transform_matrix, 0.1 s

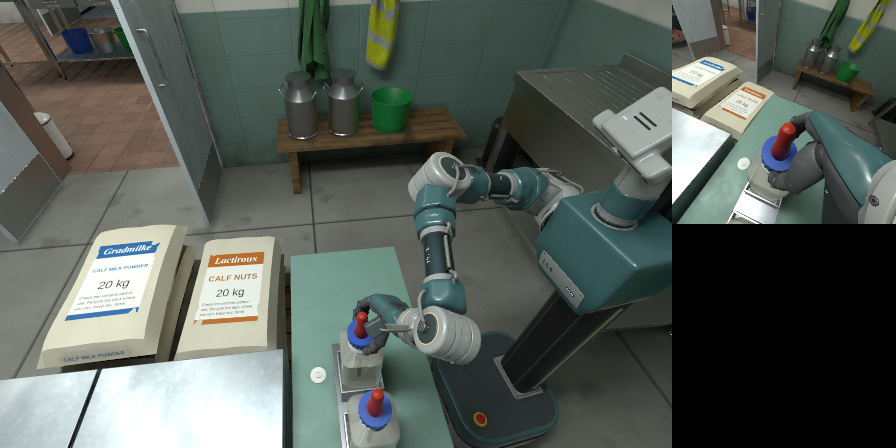R 586 51 254, 41 -4 -91, -8 -100 1, 53, tips 14 12 124, 24 81 126, 6 80 126, -10 42 56, -22 42 51. Camera 699 354 890, -14 -69 -71, -97 22 -2
matrix: 0.910 -0.077 0.407 0.586 -0.067 -0.997 -0.038 0.051 0.409 0.008 -0.913 0.254; gripper: 0.053; thumb: 0.014 0.012 0.124; index: 0.024 0.081 0.126; middle: 0.006 0.080 0.126; ring: -0.010 0.042 0.056; little: -0.022 0.042 0.051

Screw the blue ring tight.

matrix: 0.913 0.006 0.408 0.585 0.009 -1.000 -0.004 0.050 0.408 0.007 -0.913 0.255; gripper: 0.055; thumb: 0.015 0.012 0.124; index: 0.024 0.083 0.125; middle: 0.006 0.082 0.125
